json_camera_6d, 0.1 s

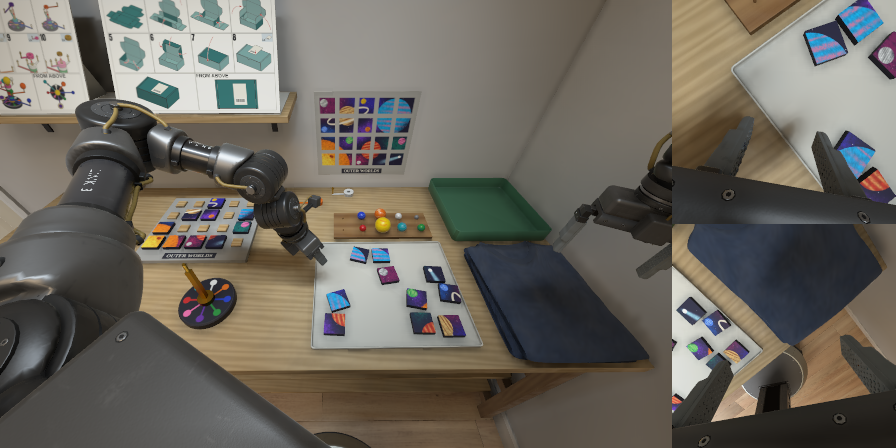R 462 57 435, 0 73 68, 88 33 -35, 110. L -58 78 676, 28 51 81, 65 52 -55, 60. Base. Head 29 43. Camera 609, 0 -73 -68
{"right": {"position": [0.462, 0.057, 0.435], "rotation": [0.479, -0.599, 0.642, 0.878, 0.326, -0.350], "gripper": 0.110}, "left": {"position": [-0.058, 0.078, 0.676], "rotation": [0.702, -0.688, 0.183, 0.653, 0.519, -0.552], "gripper": 0.060}, "base": [0.000, 0.000, 0.000], "head": [0.498, 0.751]}

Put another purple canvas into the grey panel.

{"right": {"position": [0.462, 0.057, 0.435], "rotation": [0.478, -0.599, 0.642, 0.878, 0.326, -0.350], "gripper": 0.110}, "left": {"position": [-0.002, 0.097, 0.659], "rotation": [0.750, -0.656, 0.086, 0.562, 0.564, -0.605], "gripper": 0.060}, "base": [0.000, 0.000, 0.000], "head": [0.498, 0.751]}
